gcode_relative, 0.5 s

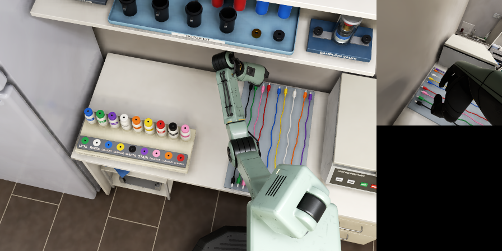R 765 24 960, 31 -2 -95, -13 -99 -2, 12, tips 22 34 128, 24 78 130, 8 52 89, -13 49 80. Base. Camera -177 210 2530, 41 4 -91, 6 -100 -2

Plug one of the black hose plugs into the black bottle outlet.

G91 G1 X11.0 Y-9.7 Z-1.9 A-0.6 B2.0 C-1.2 S11.8
